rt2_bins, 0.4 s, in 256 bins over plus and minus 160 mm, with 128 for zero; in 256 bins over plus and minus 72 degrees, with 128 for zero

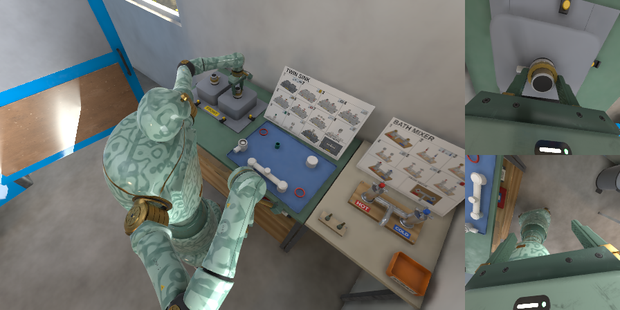R 365 -189 382, 0 0 -100, 0 -100 0, 110. L 268 686 142, 0 -1 -100, -63 -77 1, 56. Base. Camera 367 -426 1067, -8 56 -83, 100 10 -3

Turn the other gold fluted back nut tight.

0 128 128 128 128 128 128 0 128 128 128 128 128 42 139 128 128 128
